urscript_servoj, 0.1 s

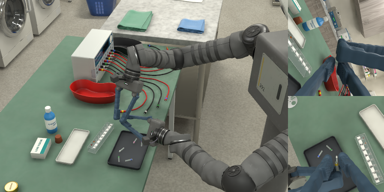R joints 58 33 -41 98 98 -111 40, 640 -148 164, 38 34 -86, 67 -75 0, 12. L joints 72 19 -104 95 -33 -43 11, 618 -161 139, 67 -74 0, -37 -34 86, 5. Camera 819 1003 1130, -19 -78 -60, -97 24 -2
servoj([1.0186, 0.5696, -0.7074, 1.7087, 1.7098, -1.9398, 0.6959]) # right
rq_move(230) # right
servoj([1.2536, 0.3307, -1.8128, 1.6648, -0.5721, -0.7567, 0.1837]) # left
rq_move(244) # left

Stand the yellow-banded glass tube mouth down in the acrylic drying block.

servoj([1.2924, 0.3214, -1.8685, 1.6551, -0.5793, -0.7850, 0.0861]) # left
rq_move(242) # left
